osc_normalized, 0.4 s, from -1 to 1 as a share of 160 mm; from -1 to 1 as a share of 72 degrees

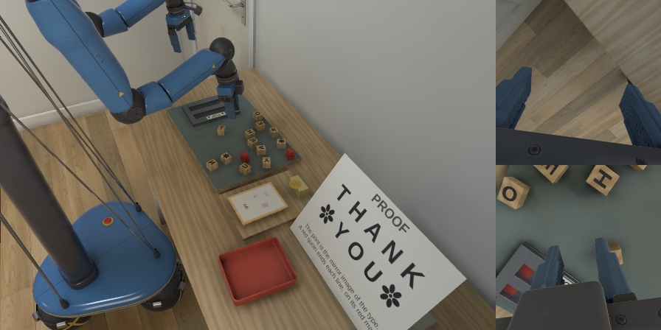R 517 -257 88, 10 -7 -99, -83 -56 -5, 36. L 613 143 159, 9 -4 -100, -93 -35 -7, 94. Camera -132 -1029 817, 49 52 -70, 73 -68 0

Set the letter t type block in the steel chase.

[-0.236, 0.052, -0.046, -0.010, 0.043, 0.048, 0.23, 0.000, 0.000, 0.000, 0.000, 0.000, 0.000, -1.00]
